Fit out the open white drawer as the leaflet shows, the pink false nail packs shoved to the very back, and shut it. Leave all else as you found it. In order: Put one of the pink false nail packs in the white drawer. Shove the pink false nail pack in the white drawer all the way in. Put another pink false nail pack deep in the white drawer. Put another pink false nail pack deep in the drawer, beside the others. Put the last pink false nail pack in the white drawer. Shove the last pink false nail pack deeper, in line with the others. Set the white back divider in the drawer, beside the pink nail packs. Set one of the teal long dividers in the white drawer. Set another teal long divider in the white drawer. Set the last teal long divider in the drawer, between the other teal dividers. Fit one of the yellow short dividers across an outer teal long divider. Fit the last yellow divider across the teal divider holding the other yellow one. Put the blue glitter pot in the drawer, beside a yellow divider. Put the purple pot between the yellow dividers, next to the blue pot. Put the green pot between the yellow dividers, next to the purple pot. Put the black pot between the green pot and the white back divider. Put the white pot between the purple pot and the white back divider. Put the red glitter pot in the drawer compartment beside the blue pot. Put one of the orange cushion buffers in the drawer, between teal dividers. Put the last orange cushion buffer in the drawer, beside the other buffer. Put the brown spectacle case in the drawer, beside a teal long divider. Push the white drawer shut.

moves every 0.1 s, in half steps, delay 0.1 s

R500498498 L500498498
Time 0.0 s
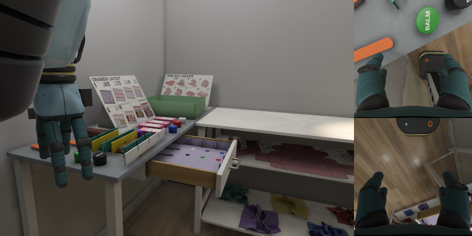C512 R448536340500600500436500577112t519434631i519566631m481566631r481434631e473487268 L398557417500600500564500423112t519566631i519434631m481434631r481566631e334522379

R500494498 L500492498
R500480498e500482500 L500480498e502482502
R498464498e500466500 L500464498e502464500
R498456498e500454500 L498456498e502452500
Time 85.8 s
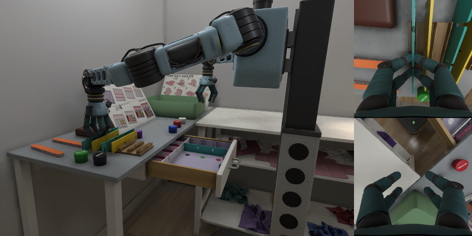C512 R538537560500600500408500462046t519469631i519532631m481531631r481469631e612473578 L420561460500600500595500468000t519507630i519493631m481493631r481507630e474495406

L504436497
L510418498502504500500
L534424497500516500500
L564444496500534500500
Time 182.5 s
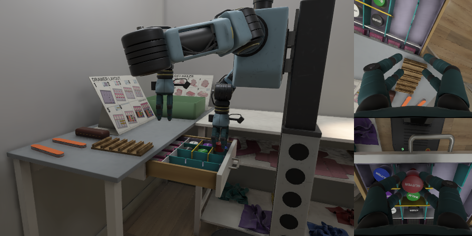C512 R543574476500600500463500407023t519480630i519519630m481519630r481479631e561521550 L485538452500600501499501400040t519528631i519472631m481472631r481528631e479488376

R500548502
R502538502t500505498i500493498m500493498r500509497
Rt500502499i500498499m500498499r500503499
R502510500t500499500i500501500m500501500r500499500
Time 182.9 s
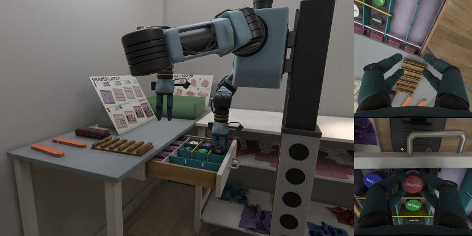C512 R543582476500600500463500407023t519480630i519520630m481519630r481479631e563522549 L485538452500600501499501400040t519528631i519472631m481472631r481528631e479488376

Rt500497500i500502500m500502500r500497500
hold
R502498500i500501500m500501500
hold
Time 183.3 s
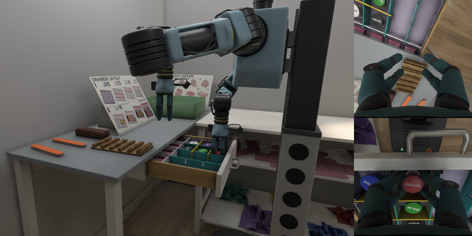C512 R543583476500600500463500407028t519477630i519522630m481522630r481477631e563523549 L485538452500600501499501400040t519528631i519472631m481472631r481528631e479488376

hold
Ri500501500m500501500
Rt500499500i500502500m500502500r500499500
Rt499499501
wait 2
R502484500
R501466504t500505500i500495500m500496500r500504500
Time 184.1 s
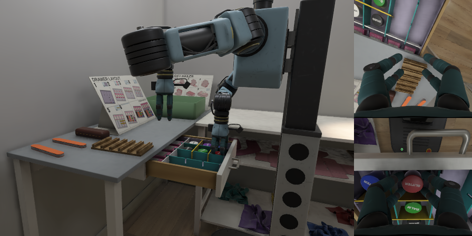C512 R543583476500600500463500407032t518476631i519524631m481524631r481476631e563523549 L485538452500600501499501400040t519528631i519472631m481472631r481528631e479488376

R495444521500510500500i500491500m500491500
R489432544500524500500t500505500i500496500m500496500r500504500e504472538
R479424574500540500500t500505500i500496500m500496500r500504500
R471422598500552500500t500505500i500497500m500497500r500504500
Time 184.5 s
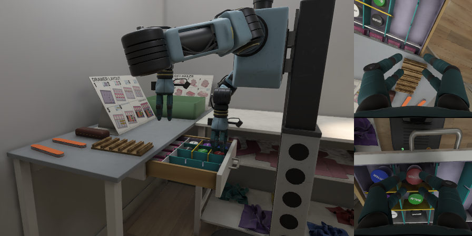C512 R542576479500600500459500409022t518480631i519518631m481518631r481479631e564520552 L485538452500600501499501400040t519528631i519472631m481472631r481528631e479488376

R465422613502560500500r500504500
R464422617502564500500t500501500i500499500m500499500r500501500
R464422619502564500500t500510496i500485494m500485494r500516494
R464422619502564500500t501500500i500499500m500499500r500502500
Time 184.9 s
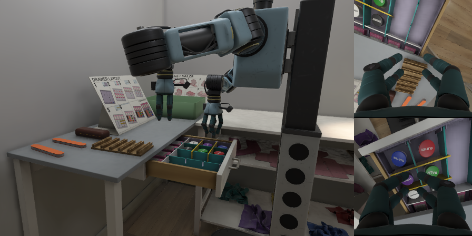C512 R536562496500600500432500427015t518485631i519516631m481516631r481483631e571512564 L485538453500600501499501400040t519528631i519472631m481472631r481528631e479488376

R464422619502564500500t500506498i500491497m500491497r500509497
R464420617502564500500t500495502i500506503m500506503r500495503
R466422615502564500500
R469428608500560500500
